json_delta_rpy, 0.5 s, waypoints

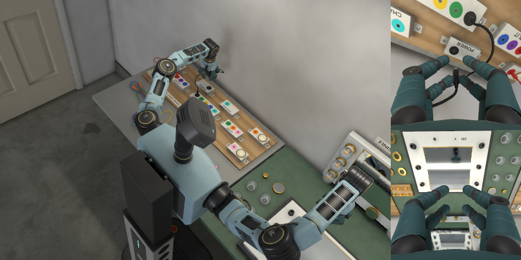R 323 -458 389, 0 0 -100, 0 100 0, 20, tips 19 -18 131, 19 18 131, -19 18 131, -19 -18 131. L 620 460 153, 16 8 -98, -44 90 0, 19, tips 19 18 131, 19 -18 131, -19 -11 128, -19 12 129. Base. Camera -430 -520 1500, 44 43 -79, 76 -64 7

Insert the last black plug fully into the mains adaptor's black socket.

{"right": {"position": {"x": -0.3, "y": 0.5, "z": 0.3}, "thumb": {"thumb_x": 0.0, "thumb_y": -0.2, "thumb_z": 0.1}, "index": {"index_x": 0.0, "index_y": 0.2, "index_z": 0.2}, "middle": {"middle_x": 0.0, "middle_y": 0.2, "middle_z": 0.2}, "ring": {"ring_x": 0.0, "ring_y": -0.2, "ring_z": 0.2}}, "left": {"position": {"x": 3.7, "y": 4.7, "z": -56.8}, "rotation": {"roll": 2.3, "pitch": -5.1, "yaw": -7.1}, "grip": 0.18, "thumb": {"thumb_x": 0.0, "thumb_y": 0.2, "thumb_z": 0.1}, "index": {"index_x": 0.0, "index_y": -1.1, "index_z": 0.3}, "middle": {"middle_x": 0.0, "middle_y": 13.3, "middle_z": -6.3}, "ring": {"ring_x": 0.0, "ring_y": -15.4, "ring_z": -7.3}}, "base": {"forward": -0.2, "left": 0.3, "turn_left": 0.0}}
